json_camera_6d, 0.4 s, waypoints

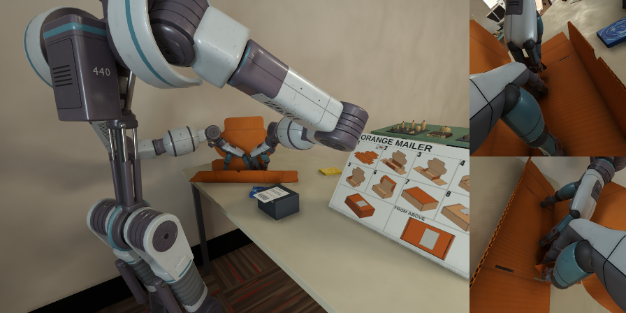R 149 61 1271, 26 77 58, -86 -8 50, 0, tips 19 49 152, 29 65 154, 6 66 153. L 18 84 1304, 11 95 30, -99 9 7, 115, tips 21 13 152, 29 -123 155, 6 -120 152. Base. Camera 481, -9 -95 -29
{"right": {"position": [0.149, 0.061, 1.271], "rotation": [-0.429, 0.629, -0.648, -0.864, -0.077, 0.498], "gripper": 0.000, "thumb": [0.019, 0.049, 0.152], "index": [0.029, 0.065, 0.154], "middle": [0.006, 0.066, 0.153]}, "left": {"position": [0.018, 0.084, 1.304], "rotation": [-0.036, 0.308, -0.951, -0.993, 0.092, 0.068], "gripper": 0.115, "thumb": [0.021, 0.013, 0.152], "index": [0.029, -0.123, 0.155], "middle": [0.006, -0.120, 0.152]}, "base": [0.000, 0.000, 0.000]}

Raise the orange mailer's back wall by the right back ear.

{"right": {"position": [0.152, 0.069, 1.276], "rotation": [-0.436, 0.616, -0.656, -0.862, -0.076, 0.502], "gripper": 0.000, "thumb": [0.026, 0.079, 0.139], "index": [0.029, 0.045, 0.145], "middle": [0.007, 0.055, 0.149]}, "left": {"position": [0.017, 0.108, 1.312], "rotation": [-0.042, 0.291, -0.956, -0.996, 0.064, 0.063], "gripper": 0.100, "thumb": [0.022, 0.007, 0.153], "index": [0.029, -0.123, 0.155], "middle": [0.006, -0.124, 0.155]}, "base": [0.000, -0.001, 0.001]}
